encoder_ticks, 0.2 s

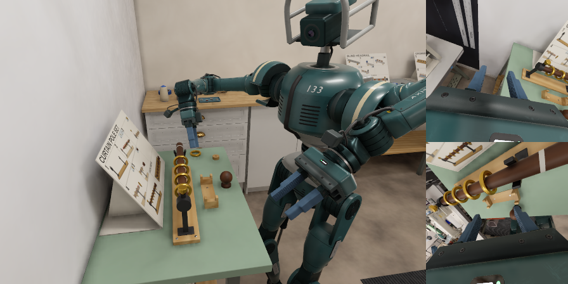R joints 66 67 -61 118 -80 77 79, 406 -203 178, 7 46 -88, -50 -75 -43, 72. L joints 1 136 -13 138 20 -16 -68, 442 298 271, 79 -18 -58, -21 -98 2, 46. Torso joints 480. Base. Camera 763 592 605, -43 -79 -43, -87 49 -1
2801,2805,1358,3390,1141,2928,2949,72,2057,3592,1896,3623,2273,1869,1272,46,480,0,0,2048

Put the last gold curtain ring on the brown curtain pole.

2734,2931,1376,3422,1183,2886,2664,72,2056,3592,1897,3623,2273,1868,1272,46,480,0,0,2048
